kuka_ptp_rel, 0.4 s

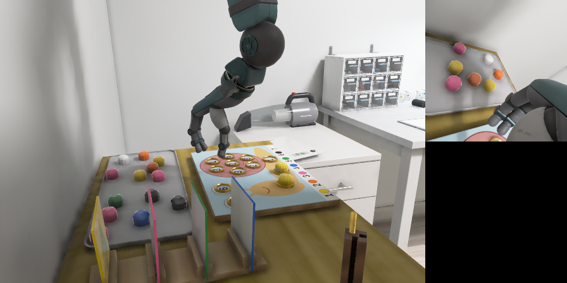R joints 38 81 116 -54 0, 378 -232 863, 1 -1 -100, 79 -62 1, 42, tips 15 18 124, 21 75 125, 4 75 125. Torso joints 919. Camera 323 413 1085, 7 -95 -30, -100 -7 -4

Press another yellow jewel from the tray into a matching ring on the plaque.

PTP_REL {A1 -8.17, A2 -0.49, A3 -11.86, A4 12.17, A5 -0.10}
GRIP(41.9)
